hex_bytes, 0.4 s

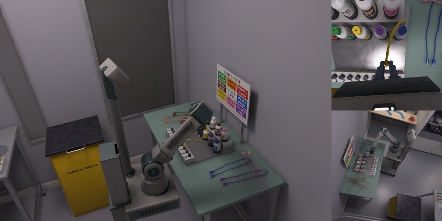R 144 1131 1486, 10 99 9, 43 3 -90, 13. Base. Camera 1295, -4 53 85, 100 9 0

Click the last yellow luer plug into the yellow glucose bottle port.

B1651877E74EBBF7F2FFF800800800
